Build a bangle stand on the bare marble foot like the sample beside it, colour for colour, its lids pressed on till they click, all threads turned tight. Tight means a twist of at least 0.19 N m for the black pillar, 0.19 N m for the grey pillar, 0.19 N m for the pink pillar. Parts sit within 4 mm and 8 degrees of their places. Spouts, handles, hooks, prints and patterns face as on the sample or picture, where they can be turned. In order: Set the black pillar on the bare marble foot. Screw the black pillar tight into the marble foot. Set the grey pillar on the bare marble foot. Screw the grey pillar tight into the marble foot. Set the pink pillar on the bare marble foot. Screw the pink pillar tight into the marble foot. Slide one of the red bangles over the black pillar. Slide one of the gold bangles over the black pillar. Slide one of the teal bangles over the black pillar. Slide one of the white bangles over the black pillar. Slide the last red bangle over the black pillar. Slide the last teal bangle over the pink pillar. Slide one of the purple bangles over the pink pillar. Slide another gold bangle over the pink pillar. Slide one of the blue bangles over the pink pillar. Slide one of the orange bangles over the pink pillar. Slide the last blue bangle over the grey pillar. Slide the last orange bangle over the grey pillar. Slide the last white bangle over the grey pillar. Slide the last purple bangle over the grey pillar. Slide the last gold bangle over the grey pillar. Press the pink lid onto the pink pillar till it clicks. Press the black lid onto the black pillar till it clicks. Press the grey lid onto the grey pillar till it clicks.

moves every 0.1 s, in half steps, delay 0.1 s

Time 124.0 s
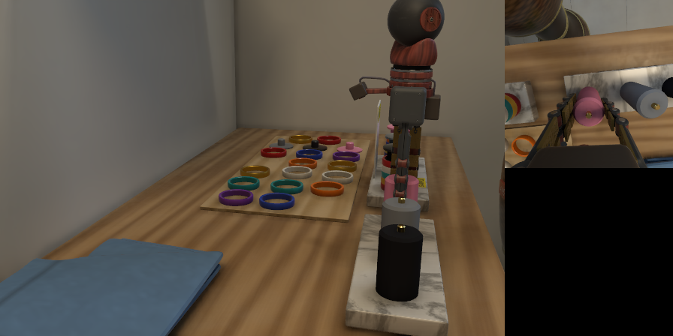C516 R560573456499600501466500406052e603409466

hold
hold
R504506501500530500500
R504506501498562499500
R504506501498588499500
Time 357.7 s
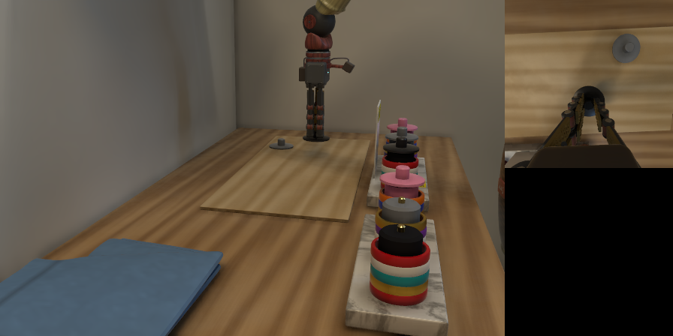C516 R542574590500600501528499596019e597431541

R492470368
R494470367
R495468365
R495468365
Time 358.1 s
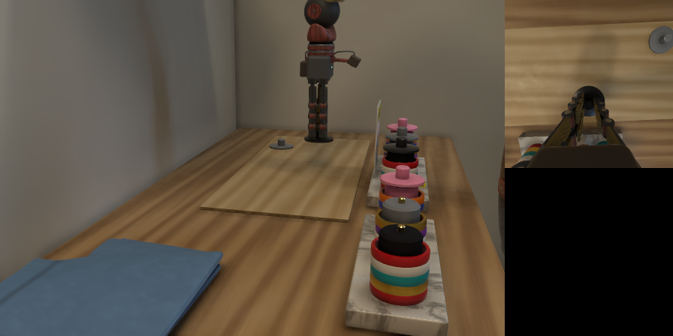C516 R540568562500600500528499596019e597420525

R494470367
R497470366
R499470366
R499468366
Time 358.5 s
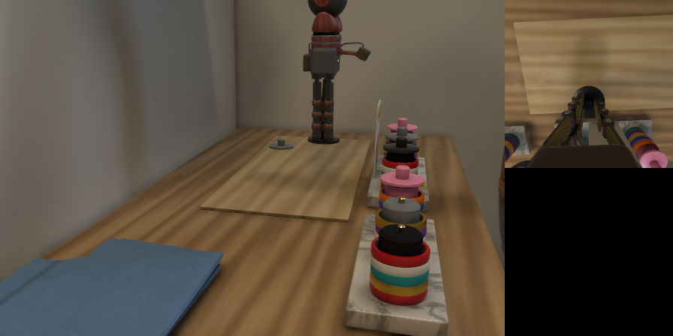C516 R538562533500600501528499596019e599412509

R501470367
R501470367
R502470368
R502468368
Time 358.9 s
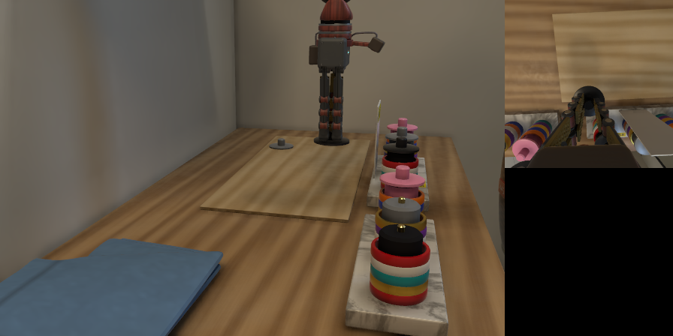C516 R538556505500600501528499596019e603405494

R502470368
R504472368
R506478369
R507484367
